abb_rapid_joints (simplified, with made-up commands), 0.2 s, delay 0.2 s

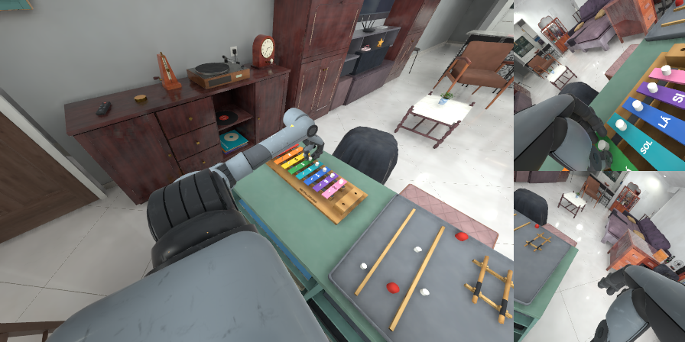R joints -31 69 75 126 94 -99 12, 336 -502 365, 0 0 -100, 100 0 0, 96, tips 17 -13 122, 29 106 123, 6 107 125, -18 107 121. L joints 10 47 7 95 52 -72 -7, 579 474 62, -1 -1 -100, -99 16 1, 20, tips 17 -28 123, 25 -65 124, 6 -65 124, -13 -40 66. Torso joints 600. Base. Head 62 46. Camera 88 71 576, 33 61 -72, 88 -47 0
T_ROB_R: MoveAbsJ [-30.8,69.0,74.9,126.2,94.4,-98.8,11.7], v10, fine, tool0;
T_ROB_R: g_MoveTo 96.0;
T_ROB_R: Set_thumb [16.8,-12.7,121.9];
T_ROB_R: Set_index [29.1,106.0,123.5];
T_ROB_R: Set_middle [5.6,107.0,124.6];
T_ROB_R: Set_ring [-18.0,106.8,121.1];
T_ROB_L: MoveAbsJ [9.9,46.8,7.1,94.7,52.0,-71.6,-7.4], v10, fine, tool0;
T_ROB_L: g_MoveTo 20.0;
T_ROB_L: Set_thumb [17.1,-28.4,123.1];
T_ROB_L: Set_index [25.1,-64.9,124.3];
T_ROB_L: Set_middle [5.6,-64.9,124.2];
T_ROB_L: Set_ring [-13.1,-40.3,66.2];
Set_torso [599.8];
Set_base [0.0,0.0,0.0];
Set_head [62.0,46.0];

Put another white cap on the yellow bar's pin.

T_ROB_L: MoveAbsJ [11.5,48.6,8.1,98.2,52.9,-76.0,-4.2], v150, fine, tool0;
T_ROB_L: g_MoveTo 20.4;
T_ROB_L: Set_thumb [17.2,-28.3,123.1];
T_ROB_L: Set_index [24.8,-65.0,124.3];
T_ROB_L: Set_middle [5.6,-65.1,124.2];
T_ROB_L: Set_ring [-13.4,-40.8,65.9];
